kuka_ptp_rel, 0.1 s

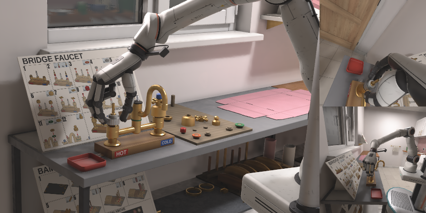R joints -32 23 94 26 58 -95, 513 433 115, -2 0 -100, 4 100 0, 40, tips 22 36 176, 34 98 178, 9 97 178, -14 61 83, -31 57 75. Torso joints 407. Base. Camera -927 921 559, 88 -39 -26, -39 -92 4

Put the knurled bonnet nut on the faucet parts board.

PTP_REL {A1 -0.95, A2 -1.70, A3 2.42, A4 -0.51, A5 -5.41, A6 8.93}
GRIP(41.2)
SET_index({index_x -1.0, index_y -0.2, index_z 0.0})
SET_ring({ring_x 0.1, ring_y -2.5, ring_z 2.9})
